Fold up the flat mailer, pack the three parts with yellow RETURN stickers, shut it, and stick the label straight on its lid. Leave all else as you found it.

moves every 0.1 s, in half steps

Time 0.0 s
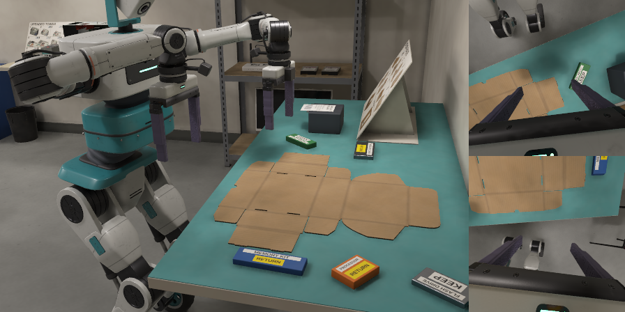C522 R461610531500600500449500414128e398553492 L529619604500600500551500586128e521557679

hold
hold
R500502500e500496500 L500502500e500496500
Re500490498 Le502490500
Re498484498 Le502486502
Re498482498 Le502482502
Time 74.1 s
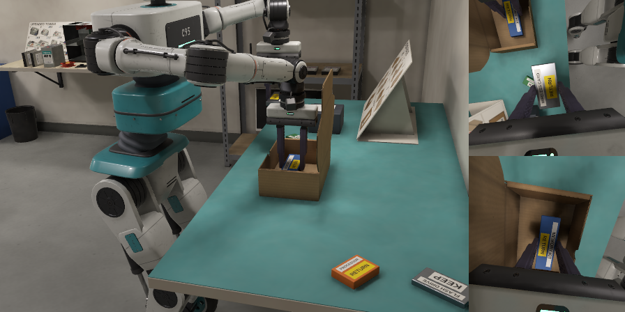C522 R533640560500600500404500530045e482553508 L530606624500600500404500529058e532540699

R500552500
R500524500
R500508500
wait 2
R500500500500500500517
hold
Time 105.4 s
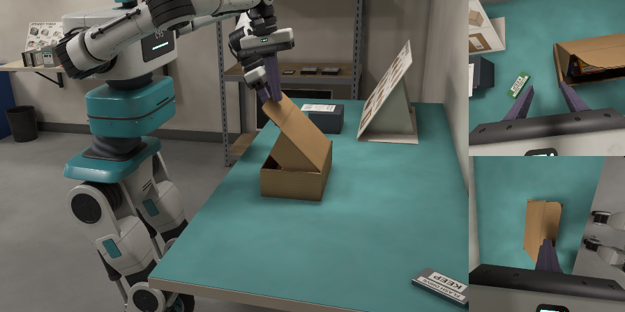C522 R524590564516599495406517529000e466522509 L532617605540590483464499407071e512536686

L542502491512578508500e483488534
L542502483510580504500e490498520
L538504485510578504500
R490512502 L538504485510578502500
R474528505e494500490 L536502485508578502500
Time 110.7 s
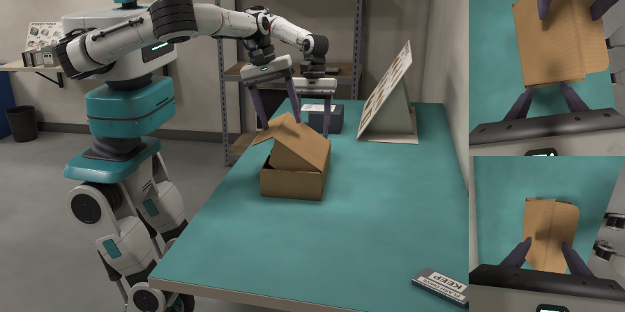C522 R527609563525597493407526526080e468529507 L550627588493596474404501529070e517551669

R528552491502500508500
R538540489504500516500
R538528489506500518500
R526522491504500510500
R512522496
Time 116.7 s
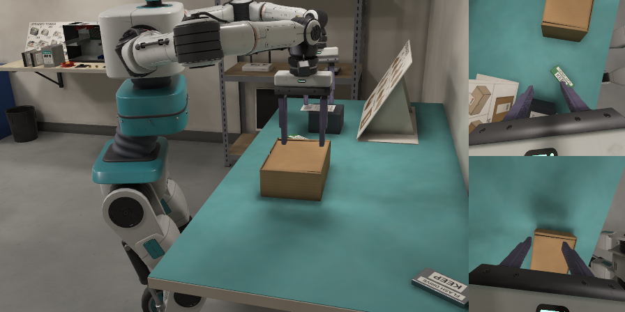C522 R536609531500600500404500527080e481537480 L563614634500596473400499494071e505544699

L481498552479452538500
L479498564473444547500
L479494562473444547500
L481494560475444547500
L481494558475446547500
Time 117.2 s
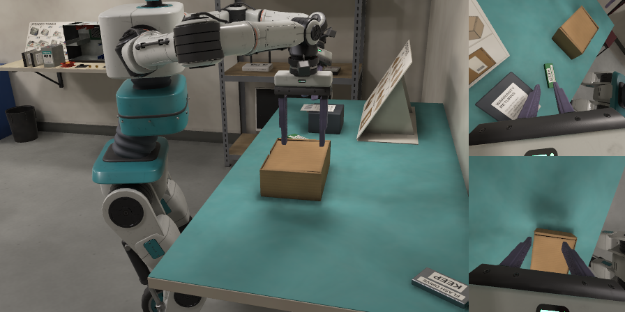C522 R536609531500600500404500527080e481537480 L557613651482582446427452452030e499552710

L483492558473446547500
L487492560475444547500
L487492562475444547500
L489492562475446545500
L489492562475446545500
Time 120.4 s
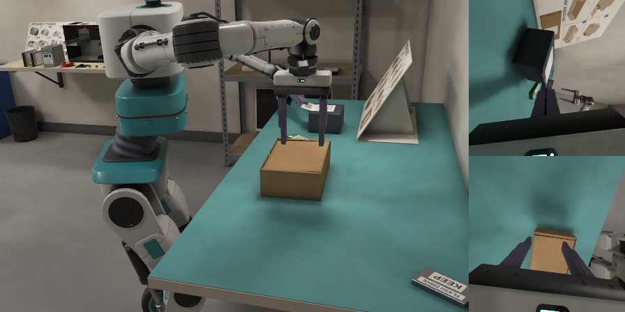C522 R536609531500600500404500527080e481537480 L557625671526520406535407490002e474576728

L496512502
L494494502
L490460498
L486412488
L485402460
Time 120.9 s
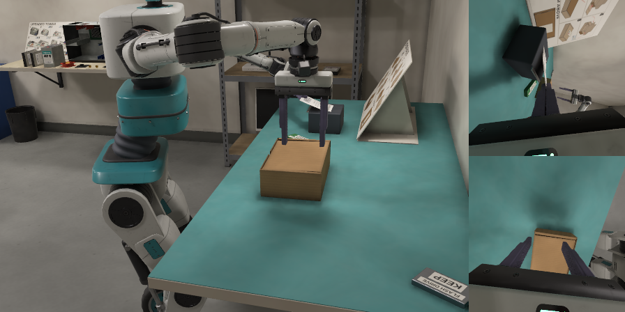C522 R536609531500600500404500527080e481537480 L556616670526522406537408489000e469570733

L478438416e472462521
L474470389500500500500e490482508
L471488379e500496500
L471496377
L471500377500498500500
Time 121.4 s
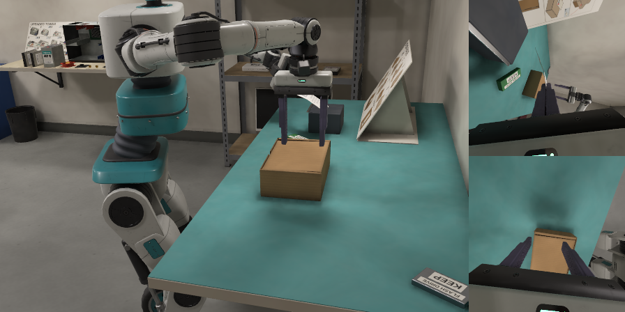C522 R536609531500600500404500527080e481537480 L549606641526523406537408488000e467566735

L473500377
L471500377
L471498377
L473498379
L473498379
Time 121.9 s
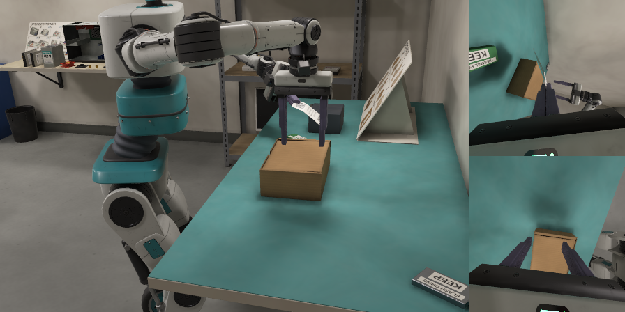C522 R536609531500600500404500527080e481537480 L541606607527523406537408489000e479570727

L471498379
L471500379500498500500
L473500379
L473498379
L473498379
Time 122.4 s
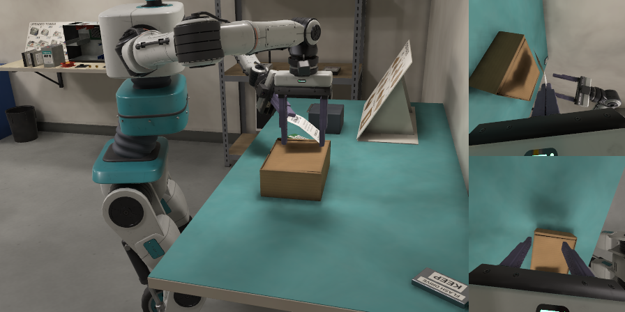C522 R536609531500600500404500527080e481537480 L534606576528522407537408489000e497573707

L478500406
L489500456
hold
hold
hold
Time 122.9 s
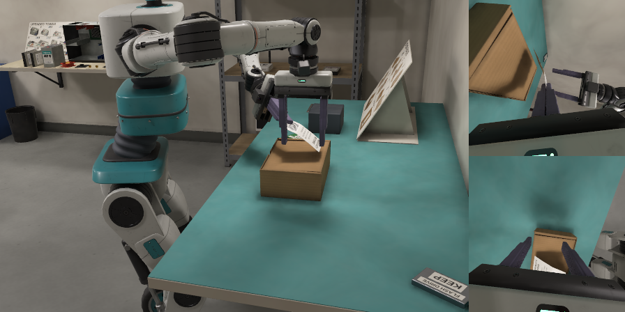C522 R536609531500600500404500527080e481537480 L531606561528523407537408489000e503573696

L500500500
R502500506500500500460 L500504500
R513504538500500500460 L496524504
R526506571500500500460 L492546508
R532508587500500500460 L486554510498498500500
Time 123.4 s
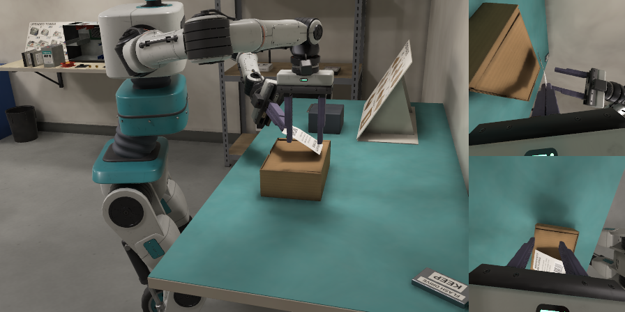C522 R539610539500600500404500527053e487536485 L530611561528523407538408489000e501578697

R530512585500500500460 L478552508
R526530577502500500469 L480544506
R521548566502500498500 L488534504
R513558540e529514531 L496518502
R504560512
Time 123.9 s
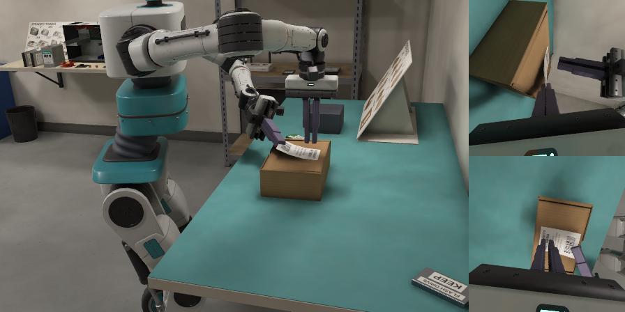C522 R545618557500600500404500527008e501537499 L526621563529522407537408490000e495590698

R500550500
R500538498
R500520500
R500510500
hold
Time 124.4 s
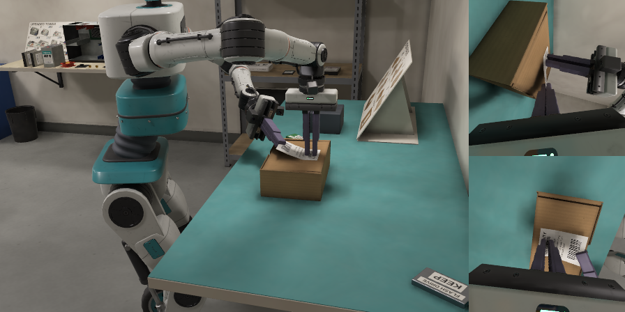C522 R545627557501600500404501527008e502540499 L526621563529522407537408490000e495589698

hold
L498500500500500500512
hold
hold
hold
hold
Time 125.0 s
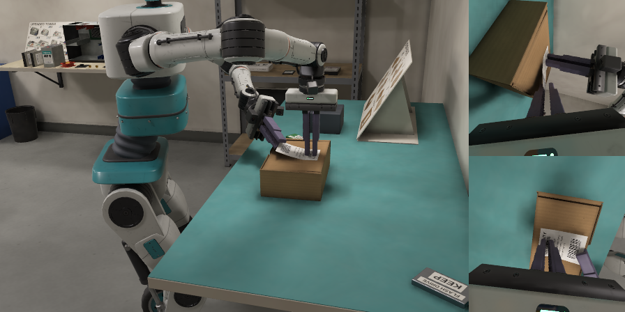C522 R545627557501600500404501527008e502540499 L525621563529522407537408490012e495589698

L500500500
L488500504
L462498511
L438496517
L428494522
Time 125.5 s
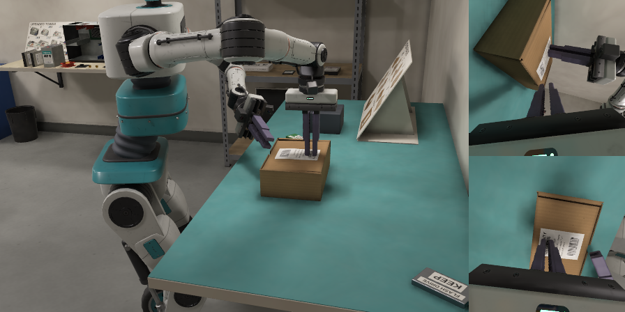C522 R545627557501600500404501527008e502540499 L518620565529522407537408490012e492590701

R498494500 L430486520
R496470500 L440470517
R480460506 L456468513
R450480513 L480482504500502500500
R446514515 L496496500
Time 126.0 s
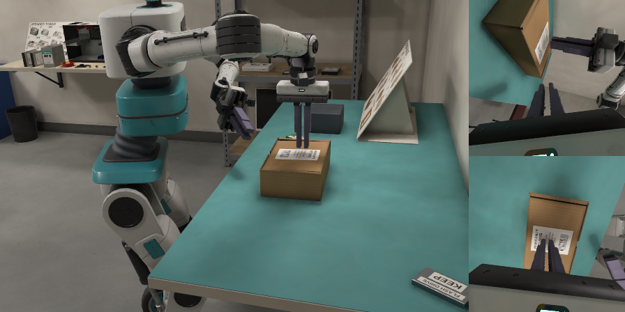C522 R538622559501600500404501527008e500538497 L504615569529522407537408489012e490589706

R470540509
R492540502
R498522500
R500494500
R498466500e494478498
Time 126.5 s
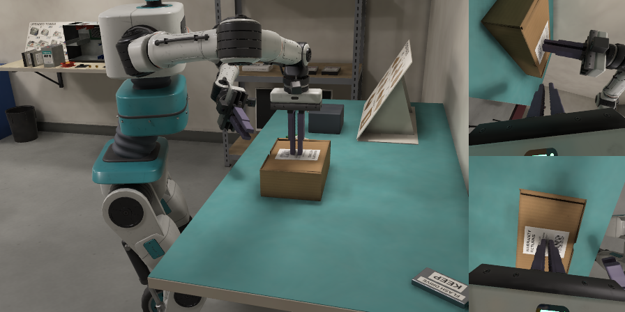C522 R536626560500600500404500527008e500540497 L504615569528522407537408489012e490588706

R482458506
R450480515
R446514515
R470542507
R490544502
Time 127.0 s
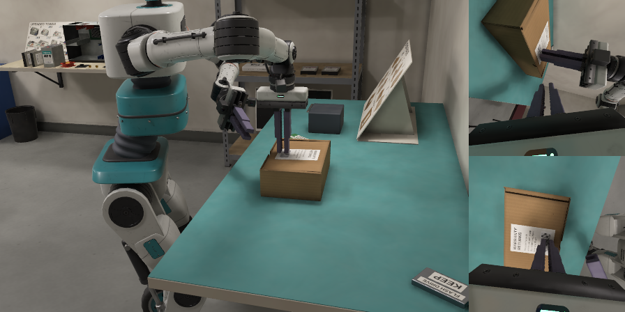C522 R527627562500600500404500527008e499538495 L504615569528522407537408489012e490588706

R500522502
R500490502
R502456500
R502444500
R498468500
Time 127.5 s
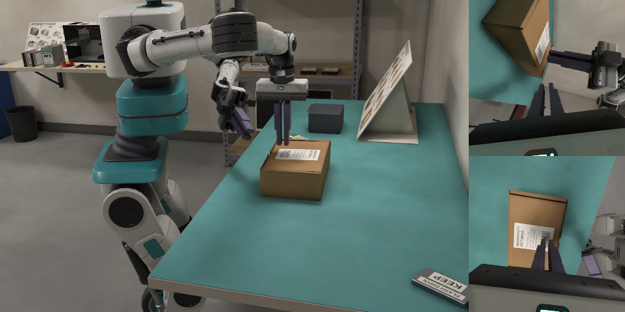C522 R527620563501600500404501527008e498536495 L504615569528522407537408489012e490588706

hold
hold
hold
R487474474500500500540 L515474526500500500540
R473448449500500500540e449480455 L529450551500500500540
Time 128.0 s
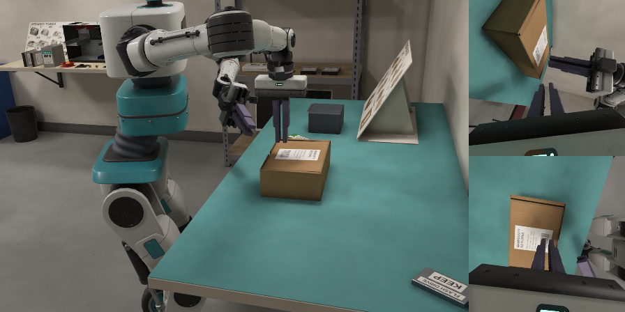C522 R525616559500600500404500527008e496536493 L507611573529522407537408490013e490586708

R467438439500500500540 L531438561500500500540
R465440437500500502540 L531438561500500500540
R467440437500500502540 L533440561500500500536
R469444443498500500532 L531444555
R479466464 L519464534
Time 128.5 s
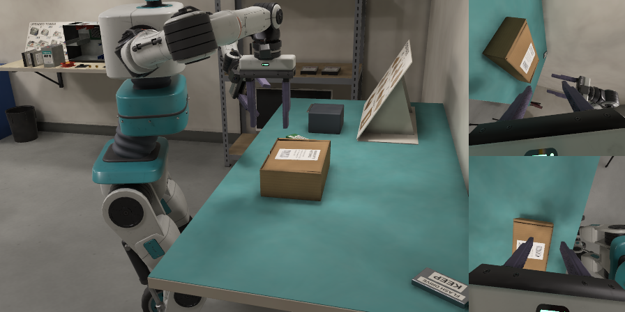C522 R516600543501600501404501527080e478534479 L515595589529523407537408489080e485566724

R494490488498500502500 L506488512
hold
hold
hold
hold
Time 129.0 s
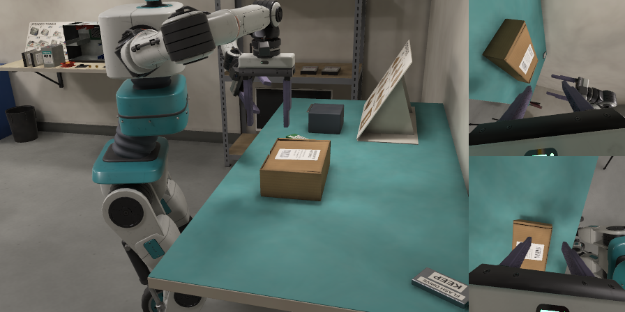C522 R516600542500600500404500527080e477534478 L515595589529522407537408489080e484564725

R500500500
hold
hold
hold
hold
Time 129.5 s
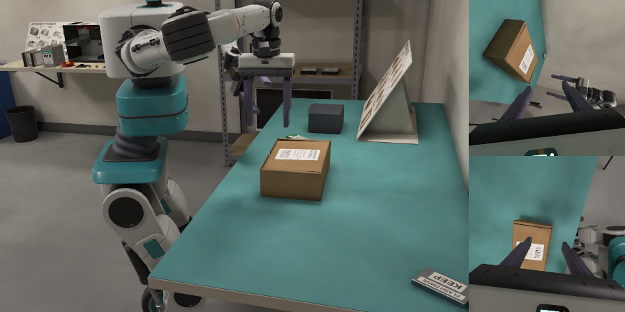C522 R516600542500600500404500527080e477534478 L515595589529522407537408489080e484564725

done
